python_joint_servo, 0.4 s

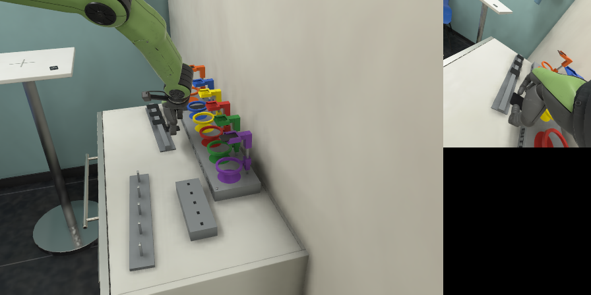R joints -55 82 73 24 75, 287 -577 60, -1 3 -100, 99 17 -1, 15, tips 17 25 107, 18 67 108, 6 45 63, -10 42 56. Torso joints 867. Base. Camera -653 -664 602, 84 -5 -54, -7 -100 0
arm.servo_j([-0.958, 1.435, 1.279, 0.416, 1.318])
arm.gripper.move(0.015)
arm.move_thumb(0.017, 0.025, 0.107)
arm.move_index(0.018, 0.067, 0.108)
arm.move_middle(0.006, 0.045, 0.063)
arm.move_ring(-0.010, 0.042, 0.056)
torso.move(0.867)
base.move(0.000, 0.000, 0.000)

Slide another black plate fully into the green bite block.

arm.servo_j([-1.017, 1.471, 1.072, 0.775, 1.340])
arm.gripper.move(0.000)
arm.move_thumb(0.017, 0.029, 0.105)
arm.move_index(0.019, 0.061, 0.106)
